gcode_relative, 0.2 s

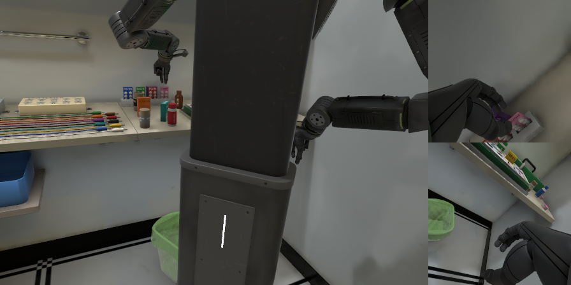R 259 -100 768, 0 0 -100, 91 42 0, 38, tips 13 14 104, 20 65 105, 6 65 105, -8 34 55, -18 33 50. L 537 533 911, 0 -1 -100, -70 -71 0, 20, tips 13 -23 104, 20 -56 105, 5 -56 105, -8 -34 56, -18 -33 50. Base. Camera -613 -113 1107, 89 30 -35, 34 -94 7

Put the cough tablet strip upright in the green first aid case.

T1 G91 G1 X0.0 Y0.0 Z0.0 A0.0 B0.0 C0.0 S38.7
T2 G91 G1 X0.2 Y0.7 Z-18.1 A0.2 B0.1 C0.0 S13.0
T2 M100 (thumb) 0.1 -2.3 0.0
T2 M100 (index) 0.0 4.1 0.1
T2 M100 (middle) 0.0 4.1 0.1
